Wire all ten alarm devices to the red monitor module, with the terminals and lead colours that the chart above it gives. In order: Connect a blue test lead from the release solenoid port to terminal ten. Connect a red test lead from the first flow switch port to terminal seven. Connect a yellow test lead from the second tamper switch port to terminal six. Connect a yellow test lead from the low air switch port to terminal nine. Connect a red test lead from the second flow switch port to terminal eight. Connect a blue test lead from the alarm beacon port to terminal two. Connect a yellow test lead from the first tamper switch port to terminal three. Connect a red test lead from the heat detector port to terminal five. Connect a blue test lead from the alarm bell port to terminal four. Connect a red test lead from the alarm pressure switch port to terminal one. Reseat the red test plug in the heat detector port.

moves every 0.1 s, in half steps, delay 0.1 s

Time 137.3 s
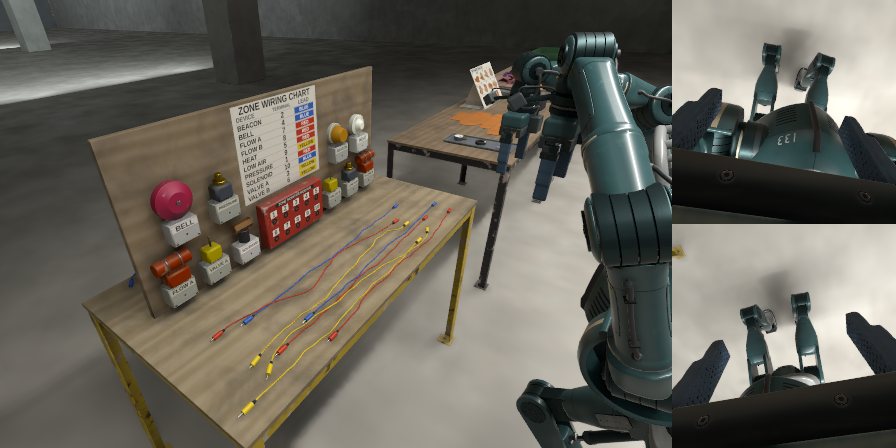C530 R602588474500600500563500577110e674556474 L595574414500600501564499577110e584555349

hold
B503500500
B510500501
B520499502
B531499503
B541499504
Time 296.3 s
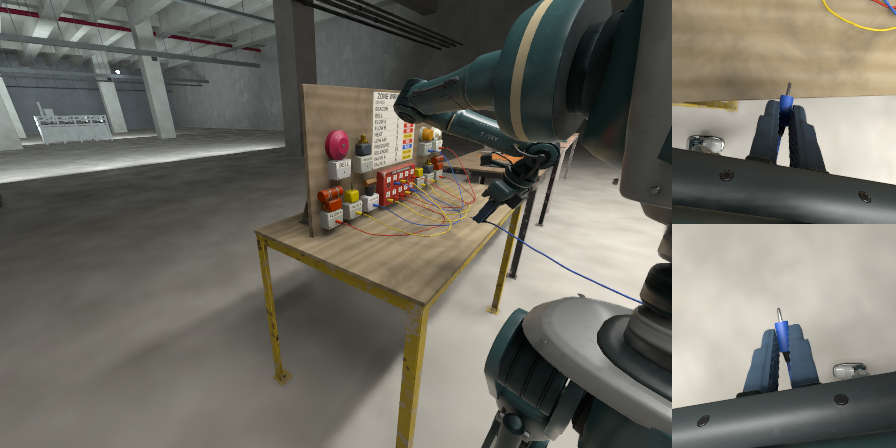C521 R713566279532587461422501437011e695517225 L598567431472587541582500558011e551491439

B540492523
B535493520
B531494518
B527494516
B522495513
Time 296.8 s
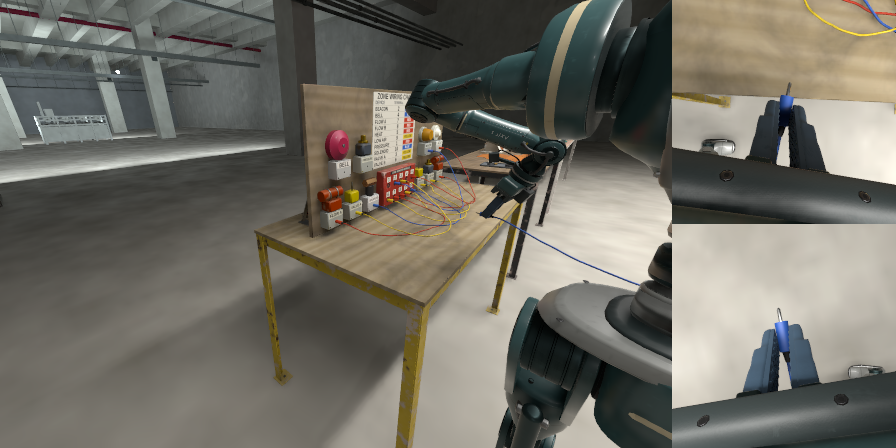C521 R731566296534587464427501432011e718517240 L606567439469587539577500563011e558491443

B517496510
B513497507
B508498504
hold
hold
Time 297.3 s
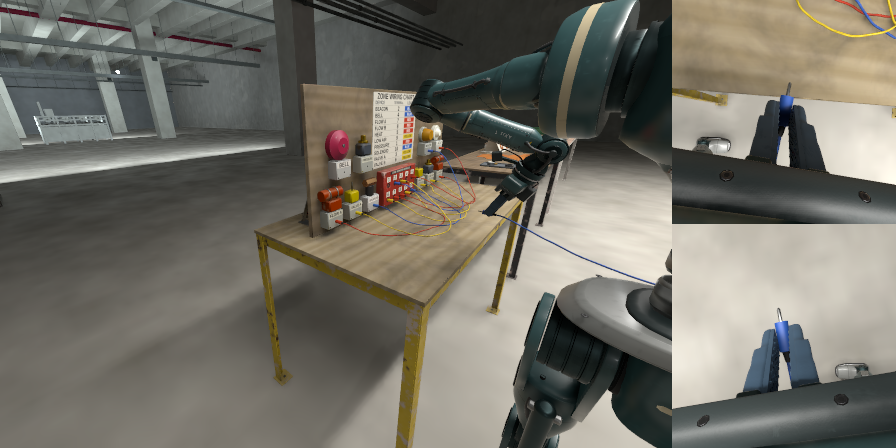C521 R737566301535587465428501430011e725517245 L609567442468587538576500565011e561491445

hold
hold
hold
hold
hold
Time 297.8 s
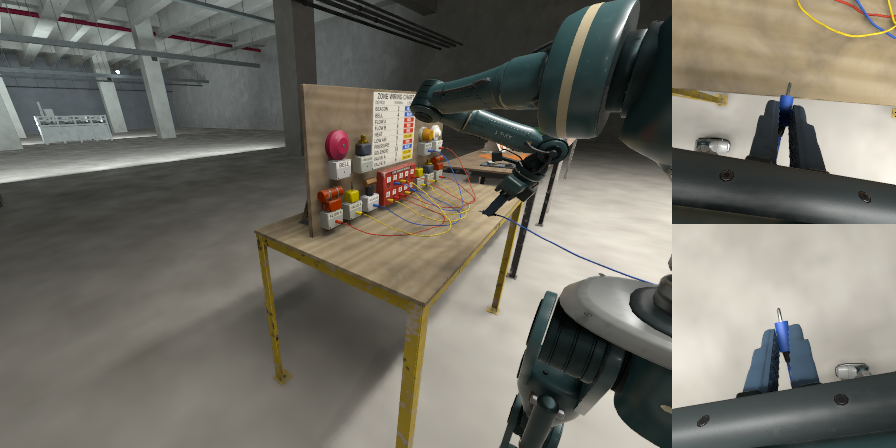C521 R737566301535587465428501430011e725517245 L609567441468587538576500565011e561491445

B502499503
B506497509
B511495516
B516493523
B521490529
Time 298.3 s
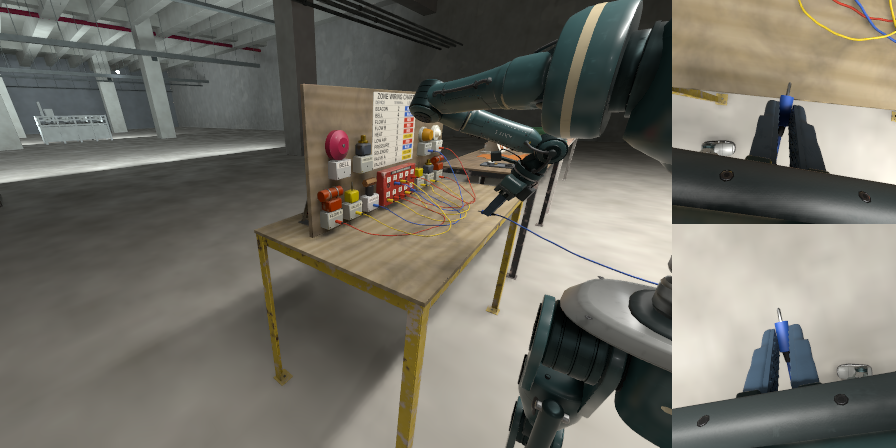C521 R742566307537587466431501427011e732517251 L608567442466587537573499568011e560491444

B526488536
B530487542
B534486548
B538484554
B541482559
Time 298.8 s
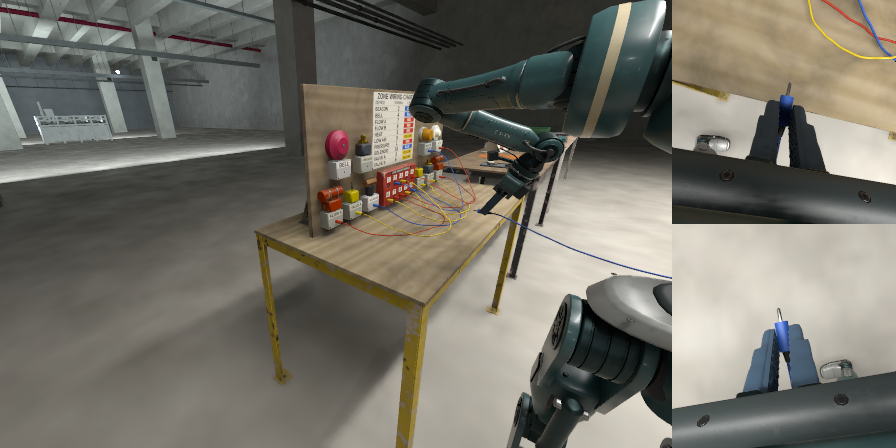C521 R759566333542587472444501417011e758517276 L606567445461587531561499579011e558491439

B545481563
B549480568
B552479572
B554478577
B557478581
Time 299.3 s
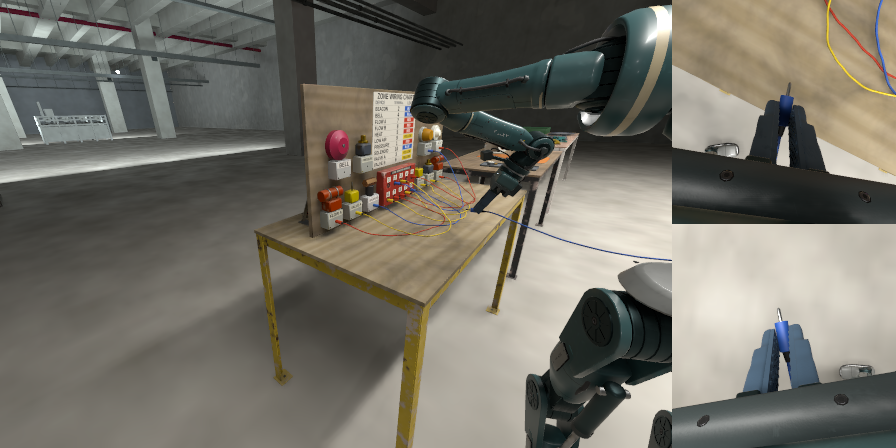C521 R778566378547587484466501406011e791517322 L602567448455587520540499592011e557491430

B559477583
B561476584
B563475587
B563476588
B563476589
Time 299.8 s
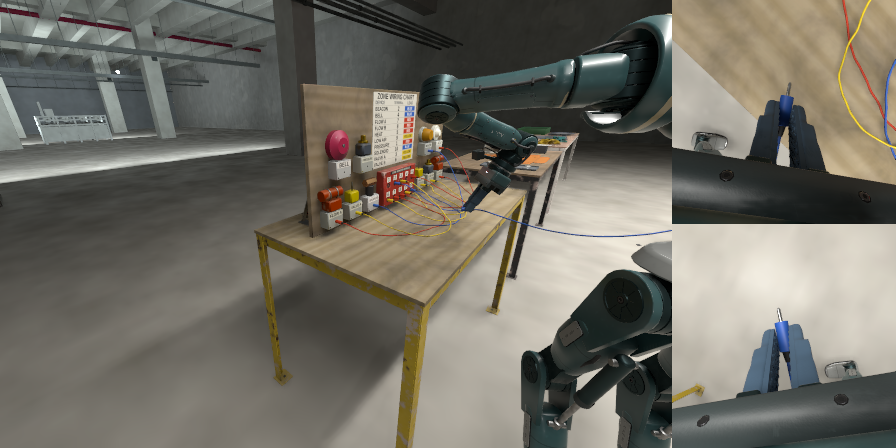C521 R785566438550587499496501400011e814517389 L595566451451587506510499599011e558491420

B564475589
B563475588
B563475588
B562476587
B560477584
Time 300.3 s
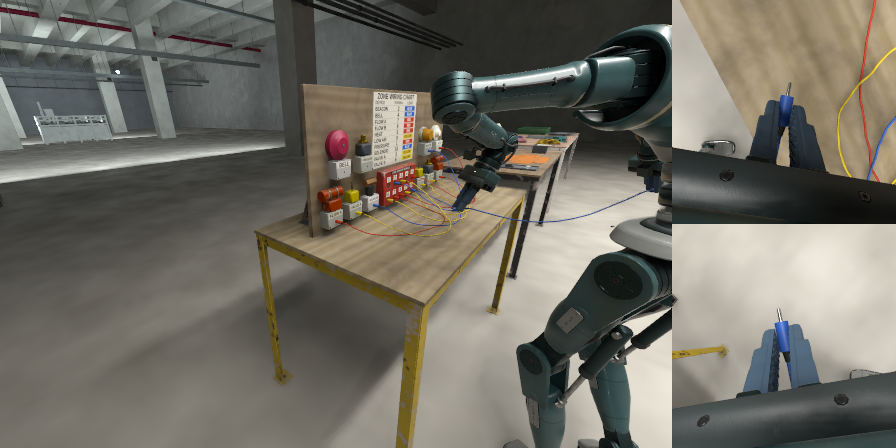C521 R772566499548587515528501404011e815517462 L588567451451587490478499598011e562491410

B558477581
B557477579
B554478576
B551480572
B548481568
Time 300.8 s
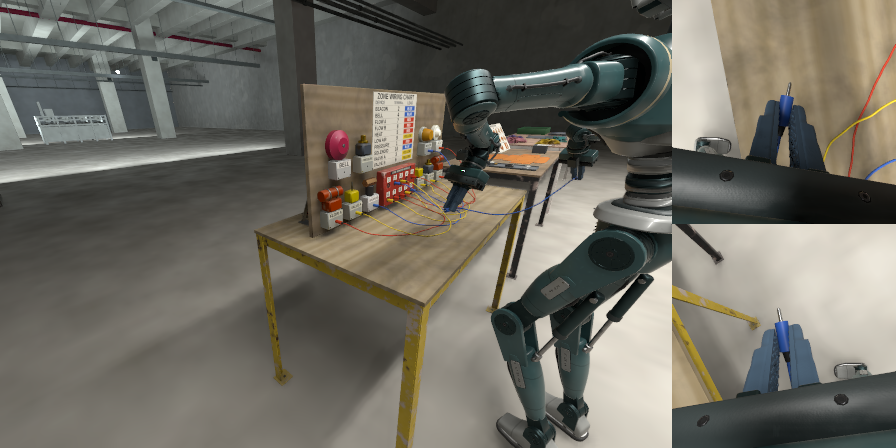C521 R745566547542587527554501416011e797517523 L582567450456587476452500588011e569491403

B545481563
B541482558
B537484552
B533486547
B529488541
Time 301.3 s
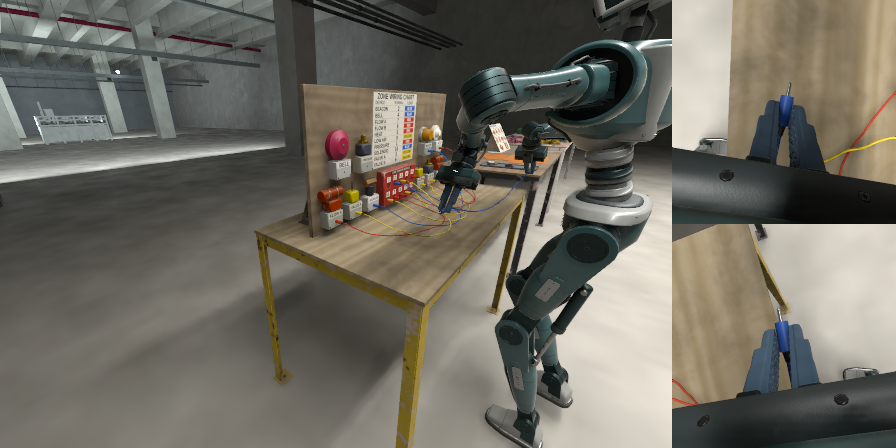C521 R718566576535587535570501428011e774517563 L578567448462587468435500576011e574491400

B524489535
B519491528
B515493521
B511495515
B506497508
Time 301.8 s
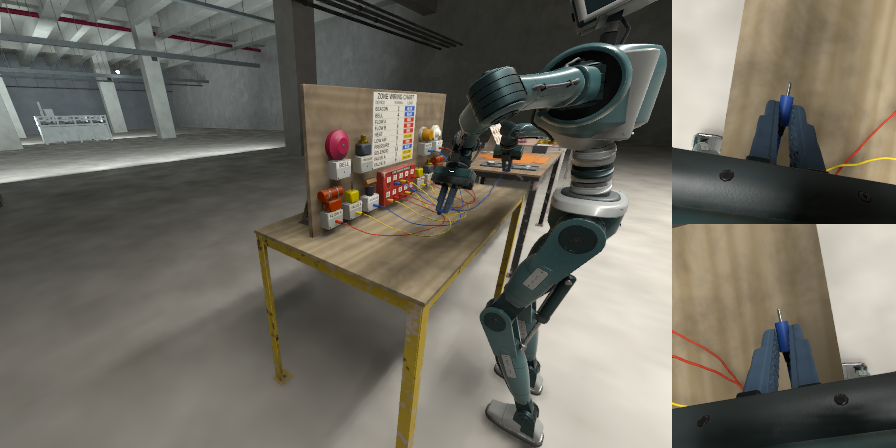C521 R703566588532587538576501435011e760517580 L576567447465587464428500569011e577491398

hold
hold
hold
hold
hold
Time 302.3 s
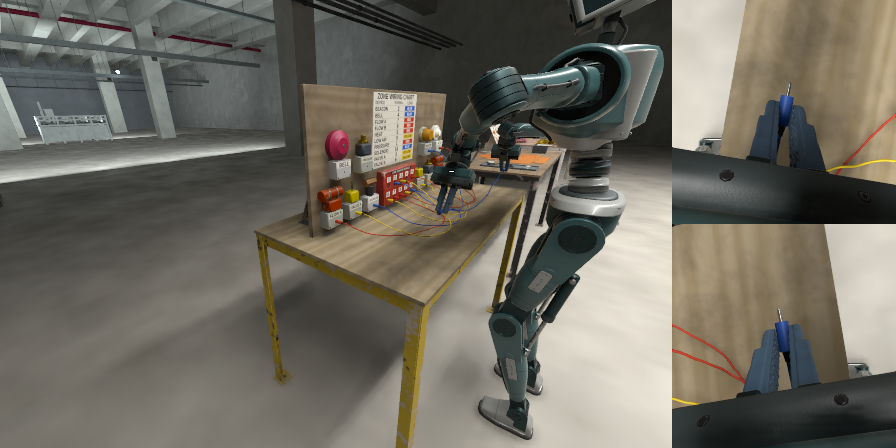C521 R703566588532587539577501436011e759517581 L576567446465587464428500569011e577491398

R490500508500494500500e494496506 L494500508500506500500
R476500515500488500500e486492514 L484500516498512501500
R455498522501480502500e473492520 L472498529496520499500
R440498521499474503500e464496523 L464492536496528499500
R427498509499468503500e454502525 L459484535496532499500
